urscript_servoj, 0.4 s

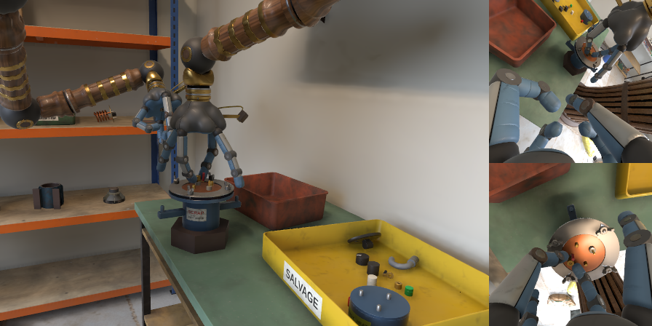R joints 18 93 -110 123 81 -71 -97, 457 44 162, 0 0 -100, -92 -39 0, 18, tips 0 -19 178, 121 0 175, 0 18 179, -120 0 175. L joints 87 47 -81 113 101 -99 111, 499 291 219, -11 -76 -65, -10 -64 76, 14, tips 0 0 178, 34 0 132, 0 -34 132, -34 0 132. Torso joints 397. Base. Camera 16 -762 401, 57 79 -22, 82 -58 4
servoj([0.3138, 1.6268, -1.9265, 2.1439, 1.4151, -1.2452, -1.6999]) # right
rq_move(232) # right
set_thumb([0.000, -0.019, 0.178]) # right
set_index([0.121, 0.000, 0.175]) # right
set_middle([0.000, 0.018, 0.179]) # right
set_ring([-0.120, 0.000, 0.175]) # right
servoj([1.5257, 0.8250, -1.4209, 1.9780, 1.7684, -1.7241, 1.9288]) # left
rq_move(236) # left
set_thumb([0.000, 0.000, 0.178]) # left
set_index([0.034, 0.000, 0.132]) # left
set_middle([0.000, -0.034, 0.132]) # left
set_ring([-0.034, 0.000, 0.132]) # left
set_torso([0.397])
set_base([0.000, 0.000, 0.0000])

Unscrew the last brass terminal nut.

servoj([0.3315, 1.5791, -1.8941, 2.1422, 1.3987, -1.2973, -0.9260]) # right
rq_move(231) # right
set_index([0.144, 0.000, 0.158]) # right
set_middle([0.000, 0.019, 0.179]) # right
set_ring([-0.145, 0.000, 0.159]) # right
rq_move(237) # left
set_thumb([0.000, -0.001, 0.178]) # left
set_ring([-0.034, 0.000, 0.133]) # left
set_base([0.000, 0.000, 0.0001])
